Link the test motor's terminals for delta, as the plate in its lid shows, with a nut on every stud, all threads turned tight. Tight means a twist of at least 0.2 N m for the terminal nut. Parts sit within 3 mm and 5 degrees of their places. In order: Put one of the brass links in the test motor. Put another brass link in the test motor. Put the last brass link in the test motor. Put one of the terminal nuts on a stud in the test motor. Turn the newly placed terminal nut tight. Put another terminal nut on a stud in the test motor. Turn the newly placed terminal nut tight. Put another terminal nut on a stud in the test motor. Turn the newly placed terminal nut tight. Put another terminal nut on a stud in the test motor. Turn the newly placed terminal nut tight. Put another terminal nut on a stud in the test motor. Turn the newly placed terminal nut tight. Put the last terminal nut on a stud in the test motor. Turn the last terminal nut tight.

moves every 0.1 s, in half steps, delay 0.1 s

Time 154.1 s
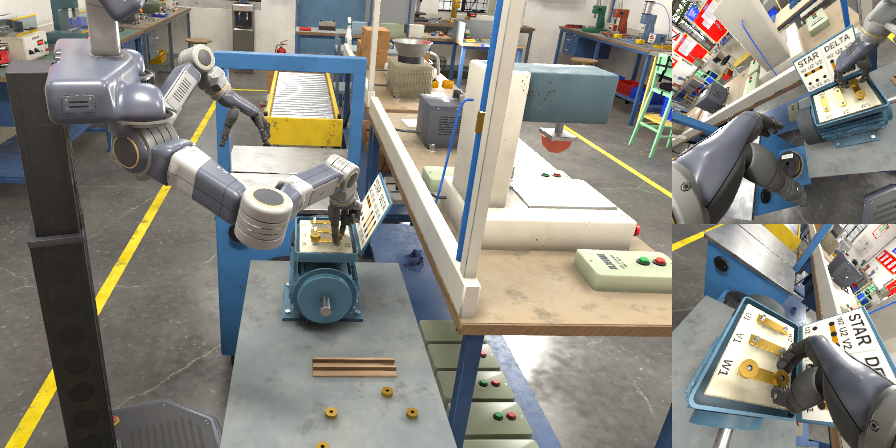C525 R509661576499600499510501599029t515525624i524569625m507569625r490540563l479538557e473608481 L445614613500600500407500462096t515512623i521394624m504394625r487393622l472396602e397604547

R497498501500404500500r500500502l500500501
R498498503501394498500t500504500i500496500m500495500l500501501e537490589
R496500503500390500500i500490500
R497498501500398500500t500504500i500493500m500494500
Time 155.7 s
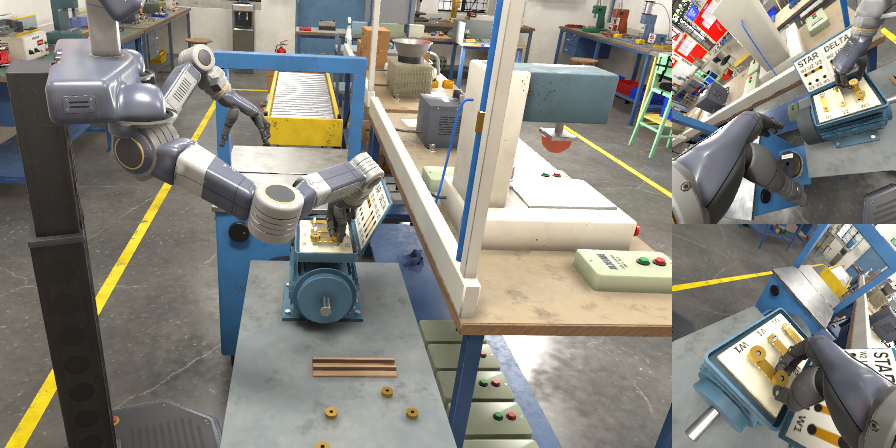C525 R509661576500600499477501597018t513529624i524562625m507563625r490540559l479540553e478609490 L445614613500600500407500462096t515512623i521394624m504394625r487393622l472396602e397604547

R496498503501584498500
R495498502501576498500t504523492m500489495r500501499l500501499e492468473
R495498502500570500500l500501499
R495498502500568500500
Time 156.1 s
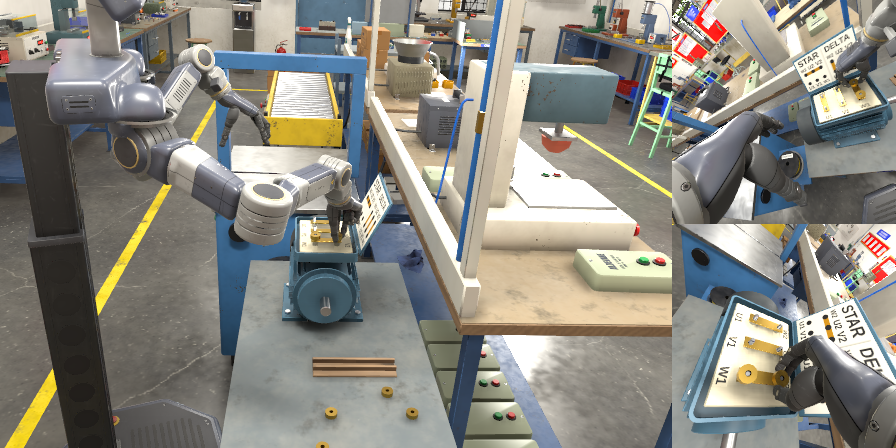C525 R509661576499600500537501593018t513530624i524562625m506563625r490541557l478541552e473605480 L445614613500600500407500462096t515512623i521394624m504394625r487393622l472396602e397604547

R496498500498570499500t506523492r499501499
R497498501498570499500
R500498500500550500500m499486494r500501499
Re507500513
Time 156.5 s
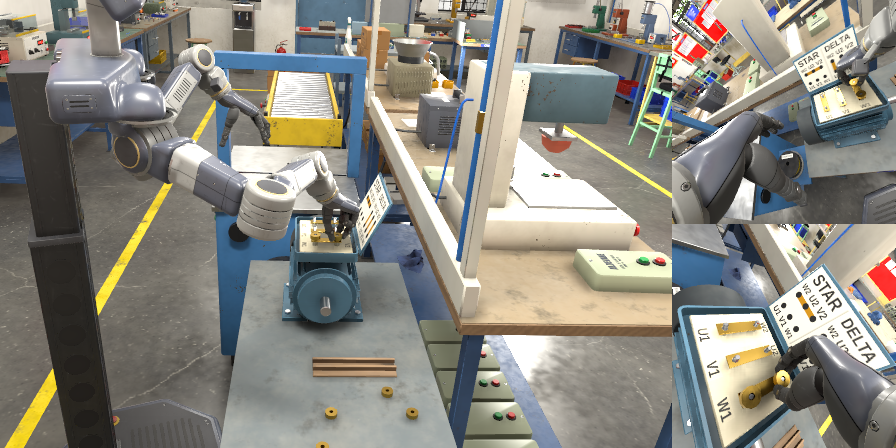C525 R509661577499600501578501562017t513530624i524560625m507565625r490542556l478542551e475605482 L445614613500600500407500462096t515512623i521394624m504394625r487393622l472396602e397604547

R498498499498506499500
hold
hold
R499498497498524499500
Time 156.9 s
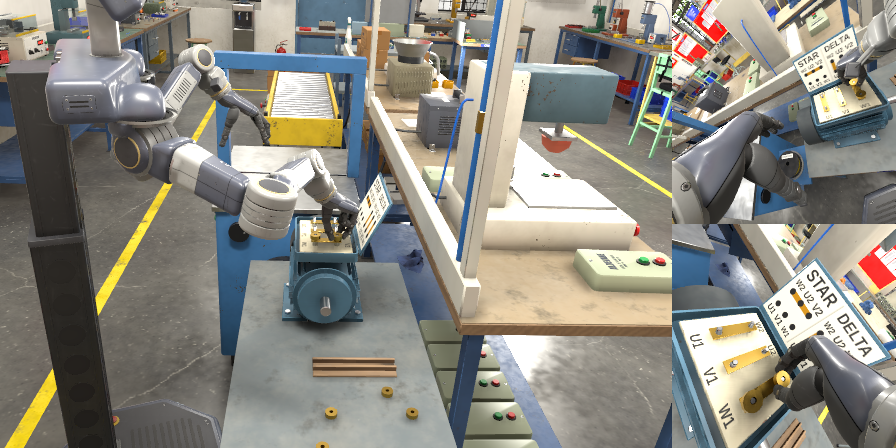C525 R509661577499600500580501560017t513530624i524560625m507565625r490543556l478542551e475604482 L445614613500600500407500462096t515512623i521394624m504394625r487393622l472396602e397604547

R499498497498546499500t507522492i498491497
R498498499500552500500
R498498499500546500500e515508536
R499498497498530499500
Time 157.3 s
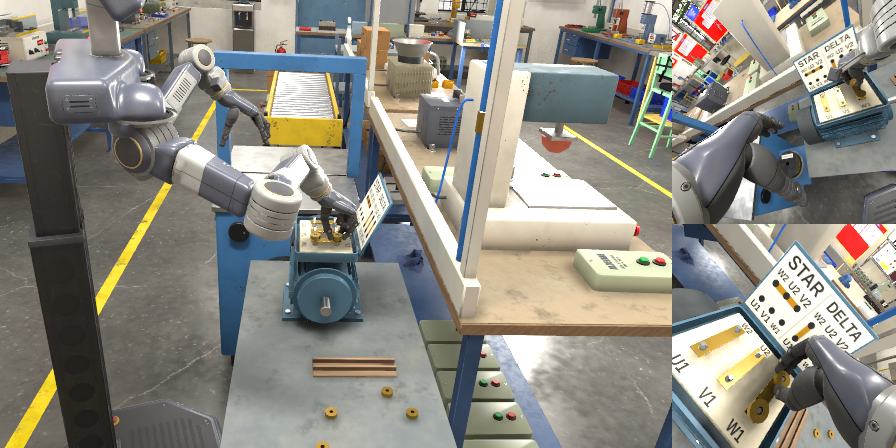C525 R509661577499600501594501534017t513531624i524560625m507565626r490543556l478542551e477607487 L445614613500600500407500462096t515512623i521394624m504394625r487393622l472396602e397604547

hold
Rt509522493m499484494
hold
Rt507517495i498493498m499488496
Rt502506498i499498499m500496498
R497498496500500500500t500499500i500501500m500501500
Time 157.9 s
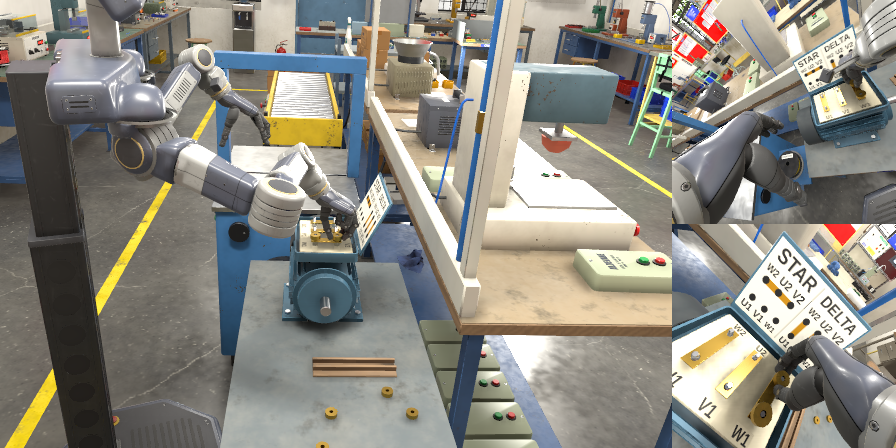C525 R509661577499600500596500526017t512530624i524560625m506565626r490543556l478542551e478607490 L445614613500600500407500462096t515512623i521394624m504394625r487393622l472396602e397604547

R499498497500498500500t500498500i500502500m501503500
R498500499498494499500t500497500i500502500m500503500
R498500499498470499500t500496500i499503500m500504500
R496498500500444500500t501496500i499506500r500500503l501498502
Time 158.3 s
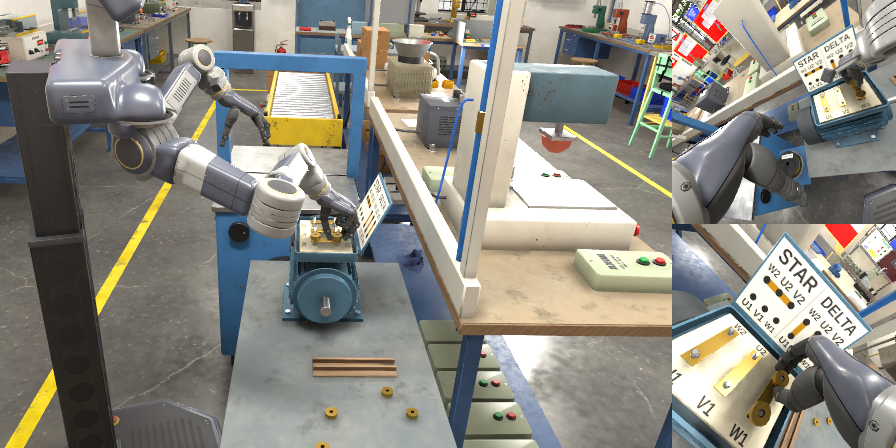C525 R509661576500600500595500531023t512527624i525564625m506568626r490543556l478542551e478607490 L445614613500600500407500462096t515512623i521394624m504394625r487393622l472396602e397604547

R496498500499430502500t502497500i499507499m500501499r500499504l501497503e483478456
R497498501500432500500t503505500i500496500m500494499r500498510l501498508
R499498502503454499500t502505500i500496500e491484479
R499498502503478499500i500491500
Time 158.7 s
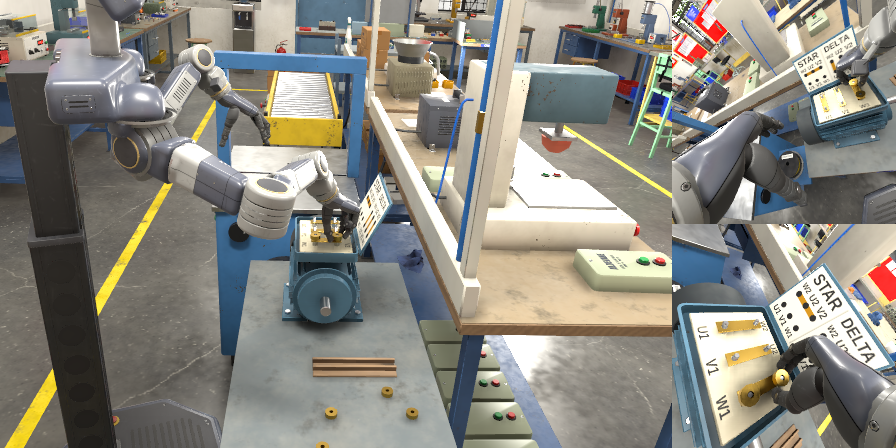C525 R509661576499600499570501571025t514527624i524567625m506567625r490541563l479539557e475603481 L445614613500600500407500462096t515512623i521394624m504394625r487393622l472396602e397604547

R496498503500492500500t500498500m500495500
Rt501504499i499498499m500499499
Rt501514496i499495498m500495498r500500497l500500498
R496498500t502524493i498491497m500492496
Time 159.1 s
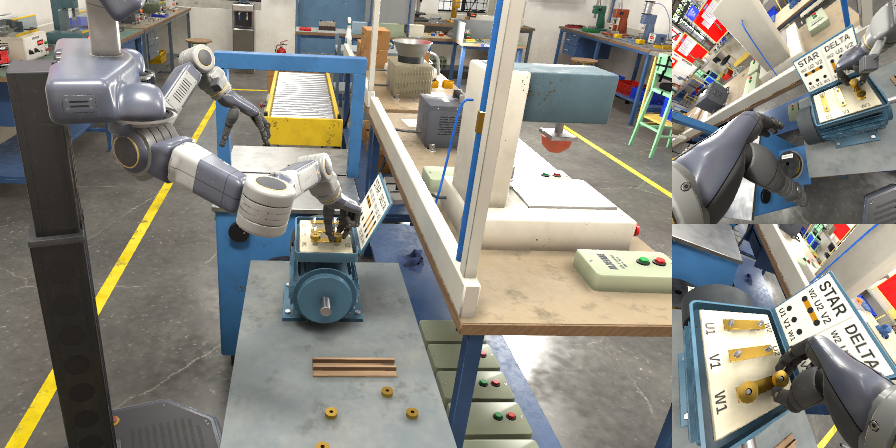C525 R509661576499600499566501575021t515527624i524563625m506564625r490540566l479539559e474602480 L445614613500600500407500462096t515512623i521394624m504394625r487393622l472396602e397604547

Rt502523492i499490496m500491496l501500497
Rt502522493i498488497m499490496r500500497
Ri498488496m499489496l501501498
R495498504r500500497l500500498
Rt503522492r500500497l500500498
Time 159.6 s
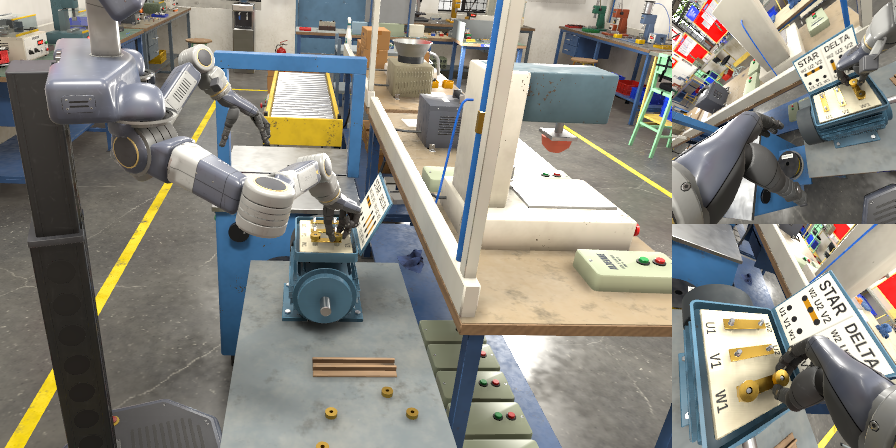C525 R509661576499600500566501575018t514530624i524563625m506563625r490540562l479539556e474602480 L445614613500600500407500462096t515512623i521394624m504394625r487393622l472396602e397604547

hold
Rr499500497l500501498
hold
R496498503500512500500
R496498503500534500500r500501498l500501499
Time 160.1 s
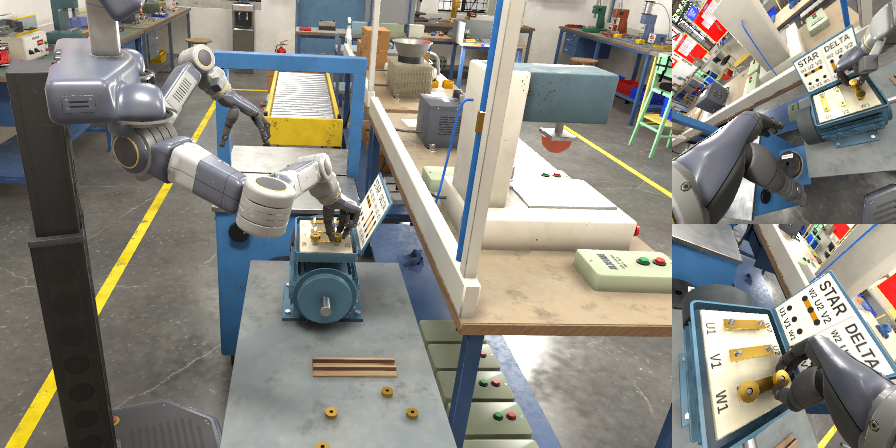C525 R509661576499600500566501575018t514530624i523563625m506563625r490540558l479540553e474602480 L445614613500600500407500462096t515512623i521394624m504394625r487393622l472396602e397604547

R496498503500548500500
R497498501500550500500e512510527
R498496499500536500500t502514496i499494499m500491497r500502499l500501499
R498496499498518499500t504516495i499494498m500489496
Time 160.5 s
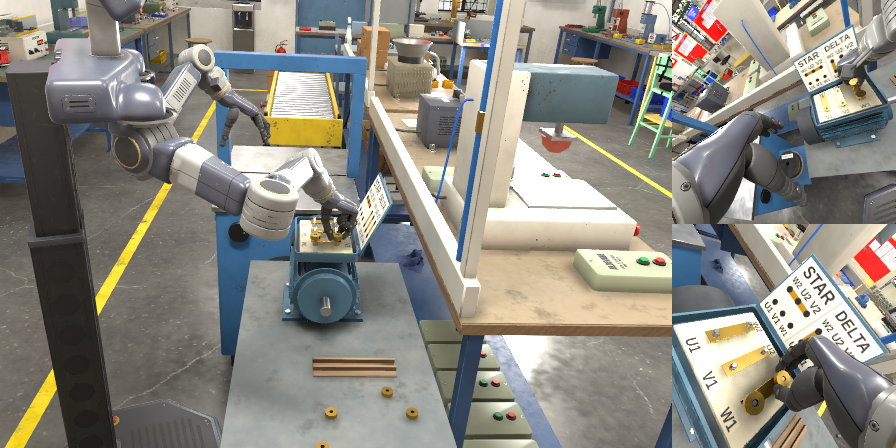C525 R509661577499600500585501552017t513531623i523561625m506565625r490541557l478541552e476605484 L445614613500600500407500462096t515512623i521394624m504394625r487393622l472396602e397604547

Rt505519494i499493498m500488495
Rt506522493i499492497m499486494
hold
R498498499500516500500
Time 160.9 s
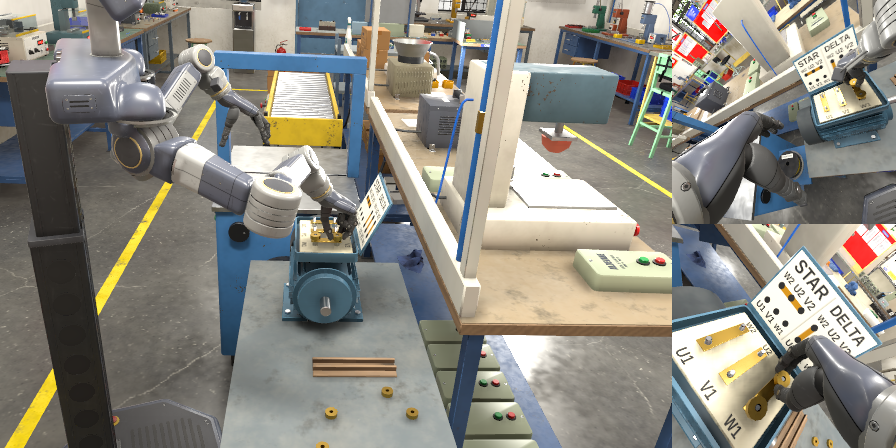C525 R509661577499600500589501545017t512531624i524561625m506565625r490543556l478542551e477605486 L445614613500600500407500462096t515512623i521394624m504394625r487393622l472396602e397604547

R498498499500542500500t506521493
R499498497500546500500
R499498497498526499500
Rt509521493
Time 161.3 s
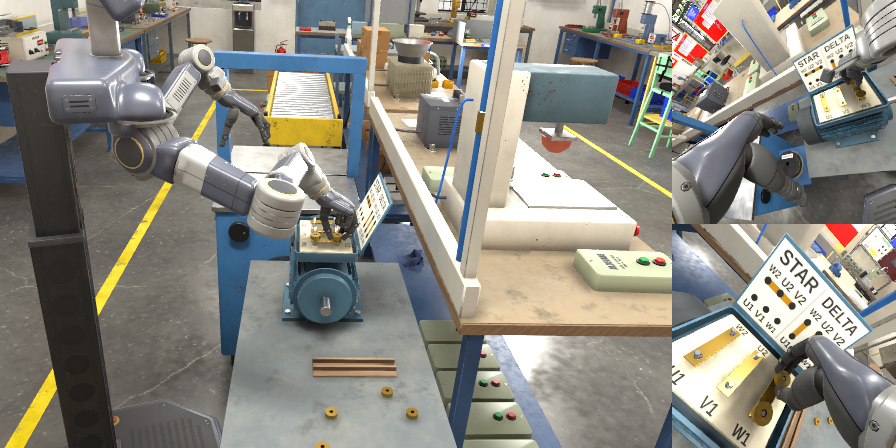C525 R509661577499600501597501525016t511532623i524560625m506566626r490543556l478542551e478607491 L445614613500600500407500462096t515512623i521394624m504394625r487393622l472396602e397604547

hold
R499498497500502500500
hold
Rt510520492i497492497m500485493
R498498499e497512501
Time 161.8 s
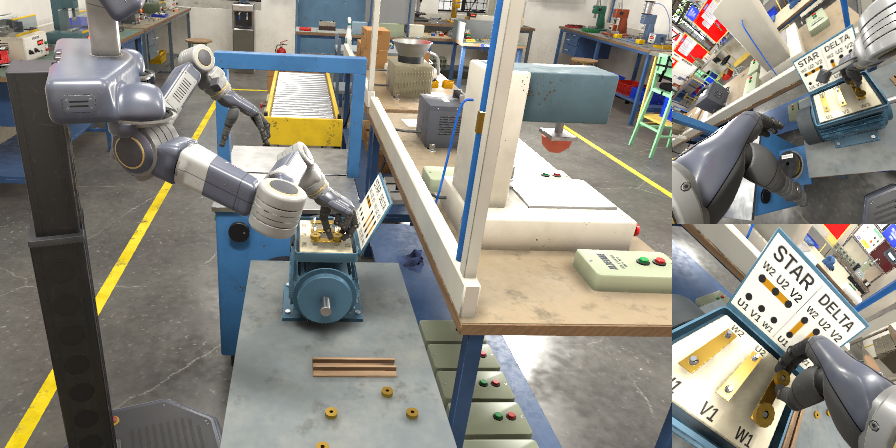C525 R509661577499600501598501521016t511532623i525560625m505566625r490543556l478542551e479608492 L445614613500600500407500462096t515512623i521394624m504394625r487393622l472396602e397604547

Re487546502
Rt511521493e476574507
Re470582513
Re467580518
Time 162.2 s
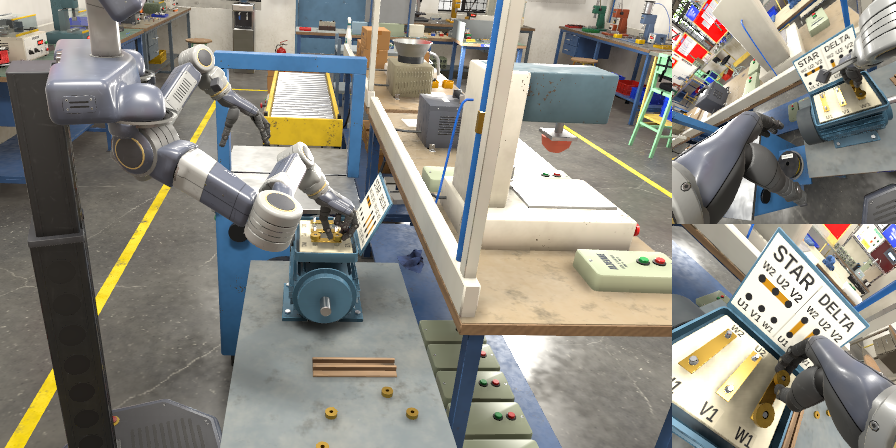C525 R509661577499600501598501521016t512531623i524560625m506565625r490543556l478542551e476617492 L445614613500600500407500462096t515512623i521394624m504394625r487393622l472396602e397604547

Re464576523
Re461570529
Re461566533
Re461562538
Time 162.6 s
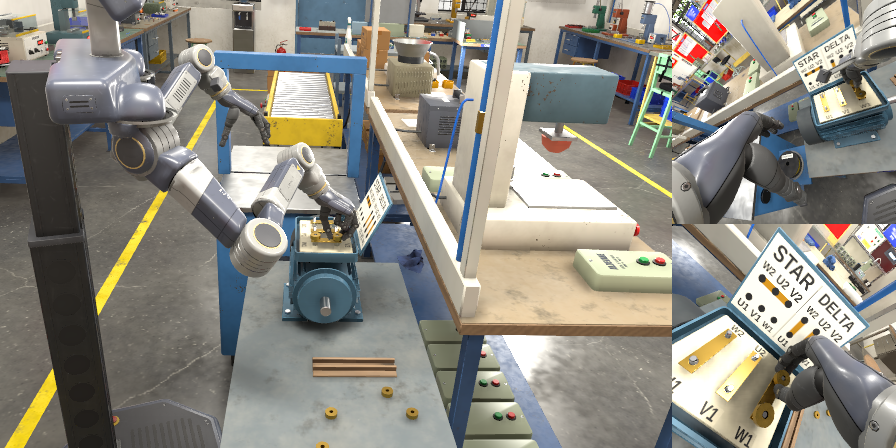C525 R509661577499600500598501521016t513531624i524561625m506565625r490543556l478542551e468633497 L445614613500600500407500462096t515512623i521394624m504394625r487393622l472396602e397604547

Re460556539
Re462546539
R498498499e476528526
Re491508511
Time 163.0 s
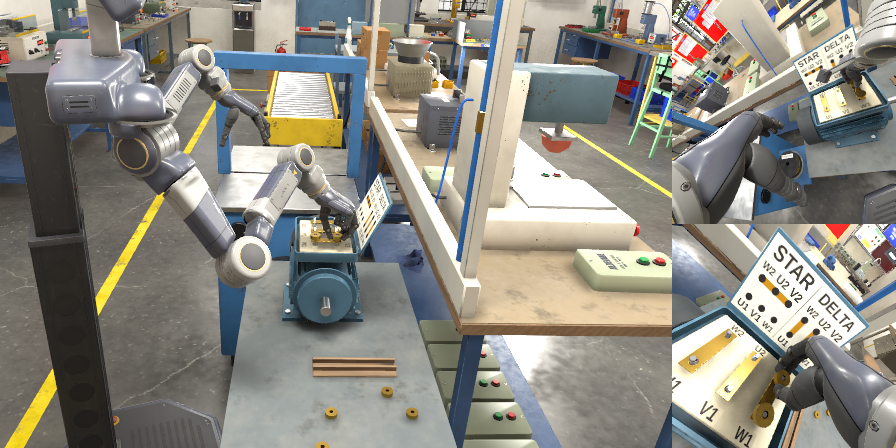C525 R509661577499600500598501521016t513531624i524561625m506565625r490543556l478542551e459645505 L445614613500600500407500462096t515512623i521394624m504394625r487393622l472396602e397604547

Rt511521492
hold
hold
Rt507515495i498494498m500489496
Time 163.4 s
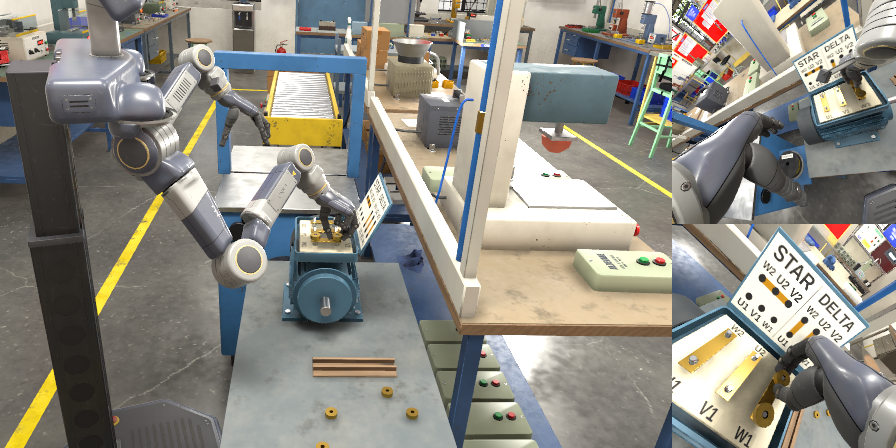C525 R509661577499600500598501521017t514531624i525561625m506565625r490543556l478542551e458647506 L445614613500600500407500462096t515512623i521394624m504394625r487393622l472396602e397604547

Rt502504499i499498499m500497499
Rt500499500i500501500m500501500
Rt500498500i500502500m500502500
Rt500497500i500503500m500503500
Rt500495500i500504500m500504500
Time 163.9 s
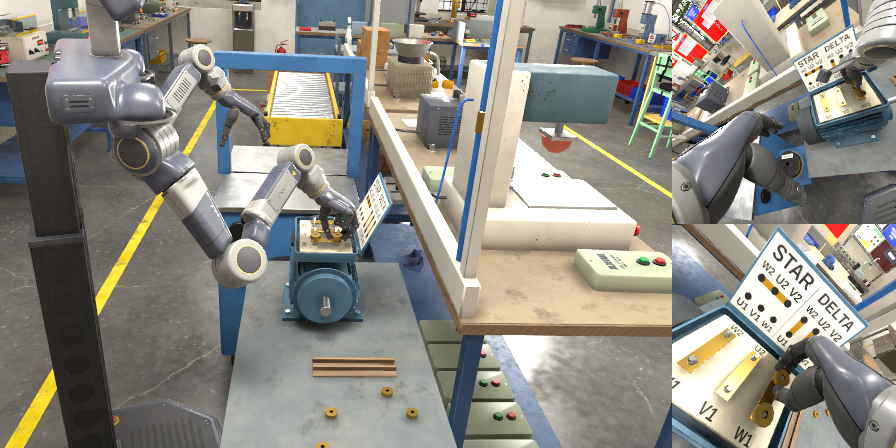C525 R509661576499600500598501521022t514529624i525564625m506567625r490543556l478542551e458647506 L445614613500600500407500462096t515512623i521394624m504394625r487393622l472396602e397604547

Rt501492500i500509500m500506500r500497503l500500503
Ri499509500m500504500r500498506l501498505
Rt501496501i499506501r500499505l501497506
Rr500500503l500499503
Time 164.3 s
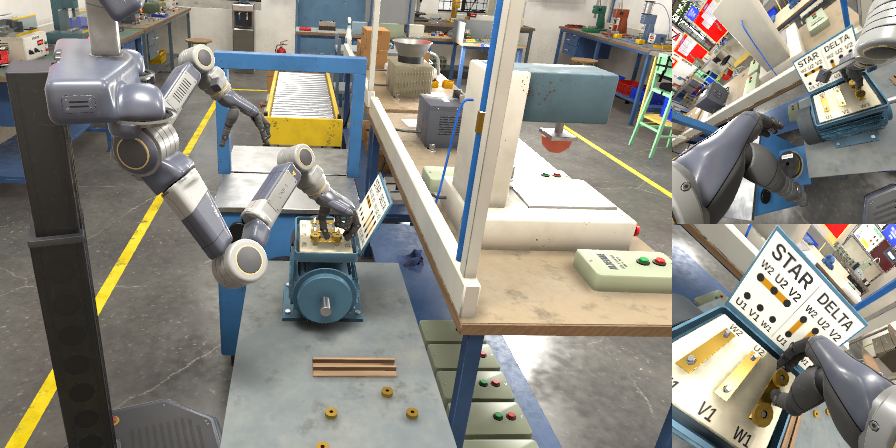C525 R509661576499600500598501521037t515521624i524574625m506573626r490541561l479540555e458647506 L445614613500600500407500462096t515512623i521394624m504394625r487393622l472396602e397604547

Ri499499500r500500502l500500502
Rr500500502l500500502
R497492501r500500502
R498472499r500500502
R501454489500498500500r500500502l501500501
